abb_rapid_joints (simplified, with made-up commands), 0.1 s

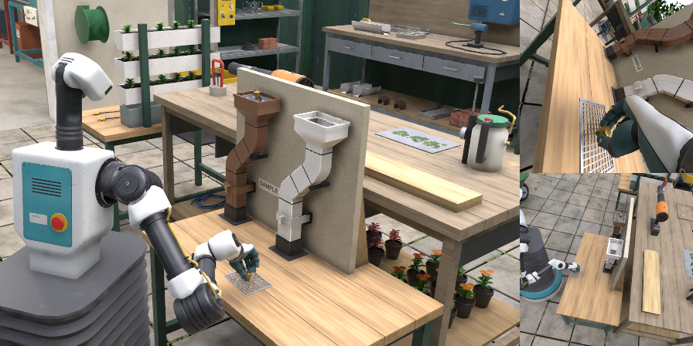R joints -23 39 128 4 -48 10, 386 -356 86, 23 -32 -92, 94 31 13, 14, tips 16 32 124, 21 60 126, 4 63 125, -13 56 122, -28 57 109. Torso joints 226. Base. Camera -1127 -867 1059, 89 28 -37, 31 -95 2
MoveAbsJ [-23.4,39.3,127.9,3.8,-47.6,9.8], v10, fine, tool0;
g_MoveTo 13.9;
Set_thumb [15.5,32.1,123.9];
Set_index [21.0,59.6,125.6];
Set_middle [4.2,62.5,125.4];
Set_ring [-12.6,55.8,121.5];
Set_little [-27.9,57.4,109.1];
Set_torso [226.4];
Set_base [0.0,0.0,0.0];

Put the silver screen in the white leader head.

MoveAbsJ [-23.5,40.0,128.3,3.8,-47.9,10.6], v30, fine, tool0;
g_MoveTo 0.1;
Set_thumb [16.5,45.6,120.0];
Set_index [20.3,50.8,122.4];
Set_middle [4.6,57.8,123.4];
Set_ring [-12.6,56.5,121.5];
Set_little [-27.9,57.4,109.2];
Set_base [-0.1,-0.1,0.0];
